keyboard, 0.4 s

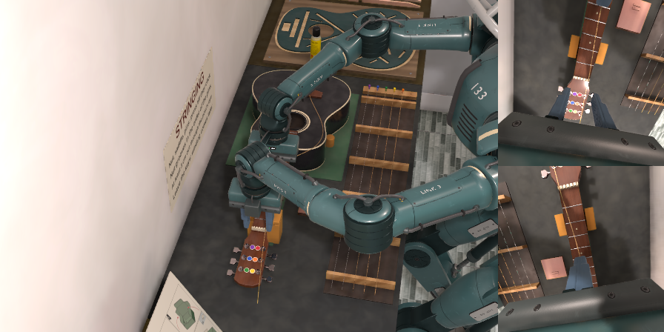R 28 1263 1294, -4 99 -13, -98 -1 19, 0. L -6 1249 1142, 3 100 8, 97 -1 -23, 40. Base. Camera 2086, -1 69 73, 100 2 0

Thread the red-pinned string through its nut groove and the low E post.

R> f8 s33 k8 e3 j2 L> a2 r4 w2 k4 e1 j1
